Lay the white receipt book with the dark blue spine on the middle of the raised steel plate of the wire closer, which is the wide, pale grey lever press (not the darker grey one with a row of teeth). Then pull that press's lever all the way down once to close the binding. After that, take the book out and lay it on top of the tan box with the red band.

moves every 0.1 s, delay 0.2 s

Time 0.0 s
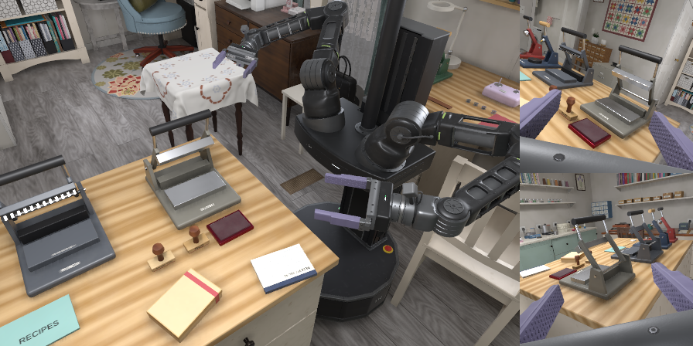C541 R472650563466507406407485533110e576622628 L535650401405507532531496595110e667635429

hold
L500502500496502500500
L500505500490504500500
L499509500483507499500
L499512501478509499500
L499514500475511499500
L499515500473511499500
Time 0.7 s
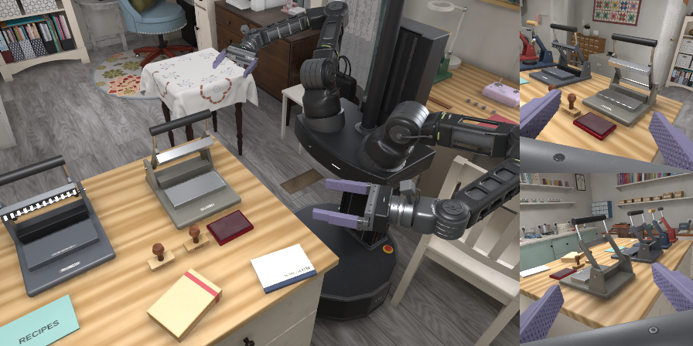C541 R472650563466507406407485533110e576622628 L535654401409516538541518590110e664635426

L499515499473511499500
L499515499473511499500
L499515499473511499500e491495494
L499515498473511499500e493495496
L500515498473511499500e493493497
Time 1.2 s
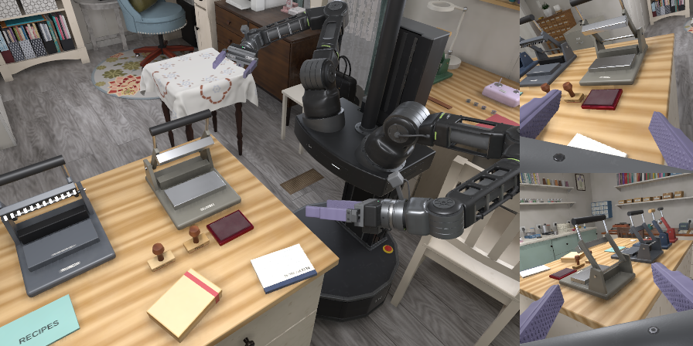C541 R472650563466507406407485533110e576622628 L535662401418539543557557559110e658632422

L500515498473511499500e495491499
L499514498473511499500e495490500
L499514497473511499500e496490501
L499514496473511499500e498490503
L500514496473511499500e499490504
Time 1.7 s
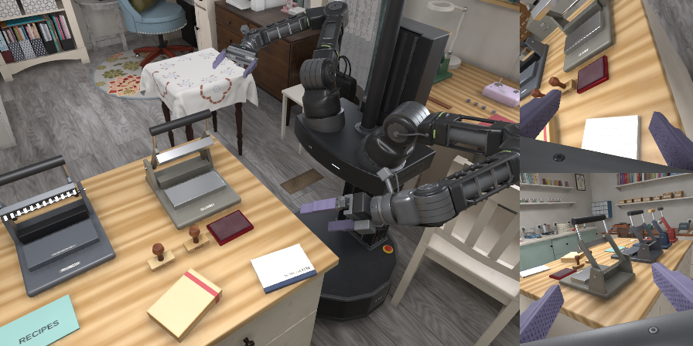C541 R472650563466507406407485533110e576622628 L534671399427560533566575509110e655628421

L499514496473511499500e500490505
L499513496473510499500e501489506
L499513495473510499500e502489507
L499512495473511499500e502488508
L499512496473511499500e501487509
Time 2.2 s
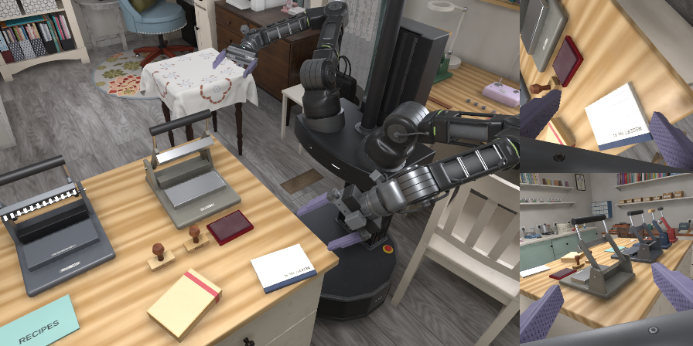C541 R472650563466507406407485533110e576622628 L534677397433573515564567463110e655624423

L499512495473511499500e501486509
L499511495473511499500e500484510
L499511495473511499500e497479512
L498511495473510500500e493474514
L498510495475509500500
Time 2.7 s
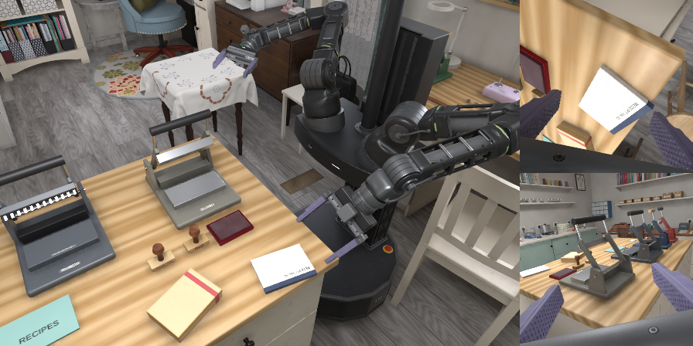C541 R472650563466507406407485533110e576622628 L533684394435575490552535422110e655616428

L499507497480508499500
L499505498485506499500e482474513
L499503499491504500500e490487506
hold
L501500499
